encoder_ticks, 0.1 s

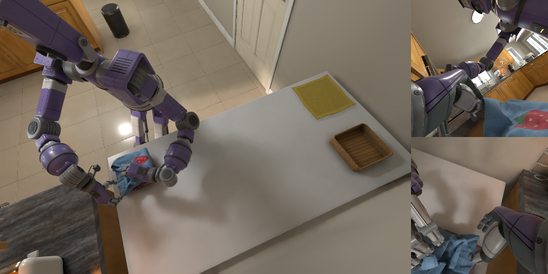R joints 90 -2 -81 69 71 -69 34, 453 180 915, -43 -1 -90, 70 64 -34, 57, tips 15 11 124, 21 83 125, 4 83 125, -12 83 122. L joints 13 37 11 100 126 -83 -84, 355 200 959, 15 -78 -61, -10 60 -79, 0, tips 13 -41 125, 20 -54 126, 4 -46 125, -13 -47 122. Torso joints 469. Base. Camera 487 727 1833, -41 -24 -88, -35 93 -9
3076,2030,1125,2835,2854,1266,2432,57,15,11,124,21,83,125,4,83,125,-12,83,122,2194,2464,2178,3183,3484,1103,1088,0,13,-41,125,20,-54,126,4,-46,125,-13,-47,122,469,0,0,2048

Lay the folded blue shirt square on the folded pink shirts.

3087,2005,1104,2779,2903,1277,2413,58,15,10,124,21,83,125,4,83,125,-12,84,122,2194,2465,2178,3183,3484,1103,1089,0,17,-60,117,20,-41,121,5,-42,123,-13,-48,122,469,0,0,2048
